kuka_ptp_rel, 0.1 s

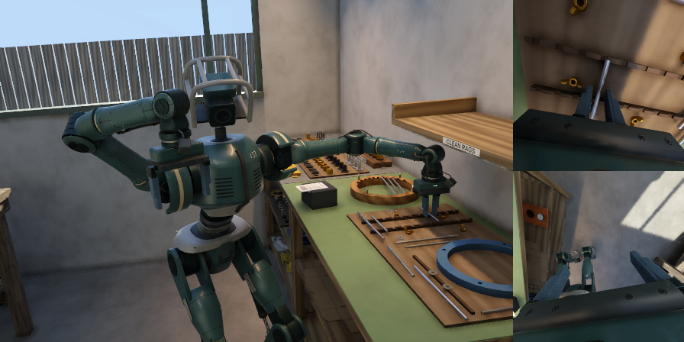R joints -14 133 38 94 -47 101 -152, 383 -323 315, 0 0 -100, 0 -100 0, 110. L joints 95 73 -97 69 -88 88 -34, 457 565 35, 1 0 -100, -49 -87 -1, 22. Torso joints 318. Base. Camera 1203 -693 623, -78 55 -28, 59 80 -7

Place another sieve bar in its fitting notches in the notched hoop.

L: PTP_REL {A1 0.02, A2 -0.05, A3 0.02, A4 -0.05, A5 -0.01, A6 0.05, A7 -0.01}
L: GRIP(0.0)
